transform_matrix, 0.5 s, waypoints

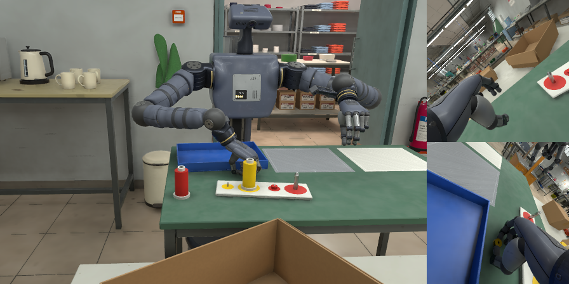R 539 -93 -4, 0 0 -100, 33 94 0, 6, tips 18 31 106, 18 61 108, 6 44 72, -10 40 64, -21 40 57. L 639 199 147, 34 -6 -94, -92 18 -34, 52, tips 15 -13 124, 24 -80 126, 6 -80 125, -10 -41 65, -22 -39 59. Base. Camera 1583 -347 465, -94 13 -31, 13 99 1
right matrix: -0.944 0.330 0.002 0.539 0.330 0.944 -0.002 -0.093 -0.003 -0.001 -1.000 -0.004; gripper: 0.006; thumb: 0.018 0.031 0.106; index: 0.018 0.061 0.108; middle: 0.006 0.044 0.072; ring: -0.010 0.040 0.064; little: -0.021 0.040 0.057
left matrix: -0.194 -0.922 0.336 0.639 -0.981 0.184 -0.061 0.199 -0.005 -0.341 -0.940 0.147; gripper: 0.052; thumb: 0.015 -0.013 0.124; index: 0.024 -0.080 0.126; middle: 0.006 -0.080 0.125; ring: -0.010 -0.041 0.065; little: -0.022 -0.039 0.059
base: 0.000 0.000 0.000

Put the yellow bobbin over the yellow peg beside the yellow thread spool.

right matrix: -0.929 0.370 0.002 0.544 0.370 0.929 -0.002 -0.096 -0.002 -0.001 -1.000 0.047; gripper: 0.000; thumb: 0.019 0.037 0.104; index: 0.019 0.054 0.105; middle: 0.006 0.044 0.066; ring: -0.010 0.040 0.060; little: -0.021 0.041 0.053
left matrix: -0.194 -0.922 0.336 0.639 -0.981 0.184 -0.062 0.199 -0.005 -0.341 -0.940 0.147; index: 0.024 -0.080 0.125; little: -0.021 -0.039 0.059
